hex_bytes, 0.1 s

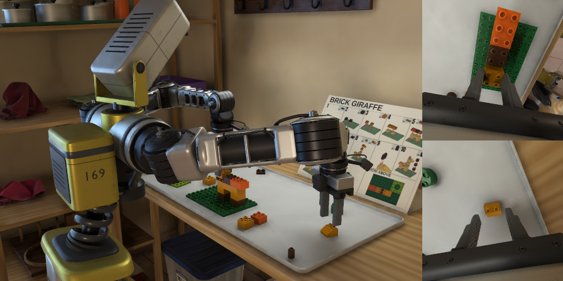R 285 495 1026, 0 100 0, 32 0 -95, 45. L 23 450 1267, 0 100 0, -81 0 -59, 30. Base. Camera 549, -1 27 96, 100 3 0

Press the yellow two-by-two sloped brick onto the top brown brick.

800800800800800800968800800800800800800FFF800800800
